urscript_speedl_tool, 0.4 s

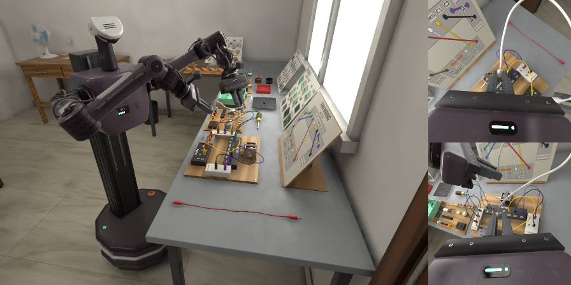R -26 390 934, 68 68 28, 14 25 -96, 10. L 105 389 956, 32 82 -47, -88 8 -46, 10. Base. Camera 657, -1 50 86, 100 1 0

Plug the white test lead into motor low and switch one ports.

speedl(in_tool([-0.001, 0.001, 0.001, 0.00, 0.00, 0.00]), a=5) # right
rq_move(255) # right
speedl(in_tool([0.000, 0.000, 0.001, 0.00, 0.00, 0.00]), a=5) # left
rq_move(255) # left
set_base([-0.112, 0.091, -0.129])
